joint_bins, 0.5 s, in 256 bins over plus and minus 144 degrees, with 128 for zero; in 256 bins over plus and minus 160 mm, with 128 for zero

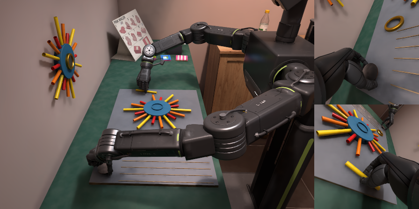R joints 85 53 -102 75 128 -56 -71, 560 -260 25, 0 0 -100, 22 97 0, 2, tips 13 28 105, 13 50 106, 5 36 62, -8 34 55, -18 33 50. L joints 85 39 -101 52 122 -47 -46, 670 273 29, 0 0 -100, -71 71 0, 33, tips 13 -7 105, 13 -69 105, 5 -36 63, -8 -33 56, -18 -33 50. Torso joints 645. Base. Camera 480 808 635, 2 -84 -55, -100 -2 0

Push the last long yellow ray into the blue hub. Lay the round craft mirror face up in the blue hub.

128 128 128 128 128 128 128 1 128 131 126 128 125 126 128 128 126 128 128 125 128 128 126 128 128 128 128 128 128 128 47 128 123 128 128 131 128 128 128 126 128 128 128 128 128 127 128 128 128 128
